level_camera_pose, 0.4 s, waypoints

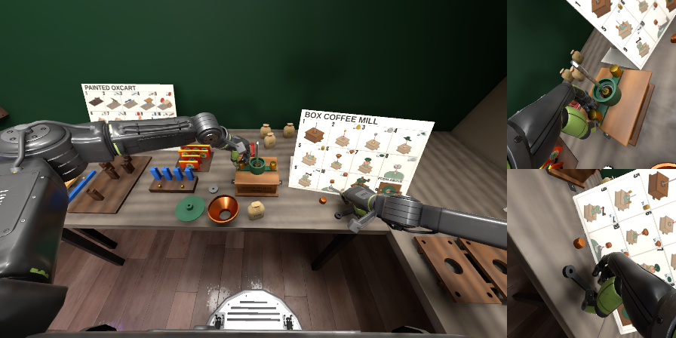R 351 540 312, 30 95 11, -33 0 94, 16, tips 17 25 107, 17 69 108, 6 44 74, -10 40 66, -21 39 60. L -47 445 450, -1 100 -1, -62 -1 -79, 17, tips 16 -31 124, 24 -63 125, 6 -63 125, -10 -40 59, -21 -39 54. Base. Head 0 47. Camera 558, 0 73 69, 100 0 0
R588635328530595511467500594016t500500500i500500500m500500500r500500500l500500500 L488611362499600499438499421017t500500500i500500500m500500500r500500500l500500500 B500500500 E500500

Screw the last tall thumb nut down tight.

R588635328530595511467500594015i500500499m500499500 L489611362499600500478500402026t500505500i500495500m500495501r500500501l500500501
